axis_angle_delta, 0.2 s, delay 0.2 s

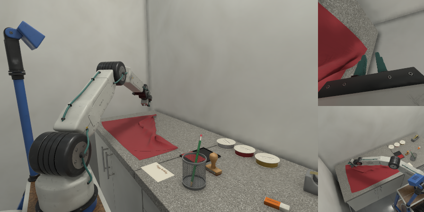R 891 676 120, 55 60 -58, 40 43 81, 26. Camera 222 -655 402, 49 85 -20, 86 -50 -3

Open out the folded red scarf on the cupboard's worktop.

position: -5.3 -8.1 0.8; rotation: -0.45 0.75 -0.48 9.7; gripper: 4.4
